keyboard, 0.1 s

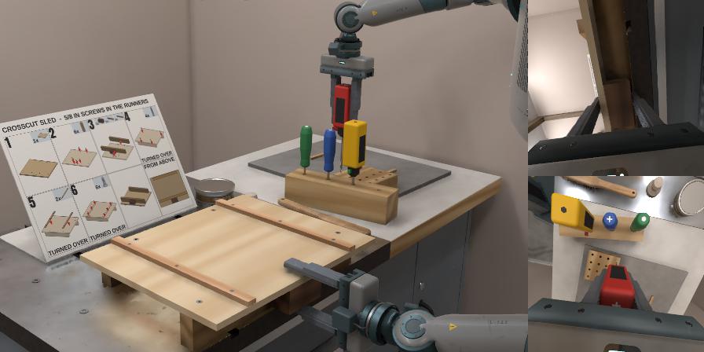R 210 431 1710, 1 100 1, -79 0 61, 42. L 57 581 1102, -73 0 68, 0 100 0, 70. Base. Camera 624, 0 32 95, 100 -1 0

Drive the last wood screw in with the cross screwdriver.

R> r5 x10
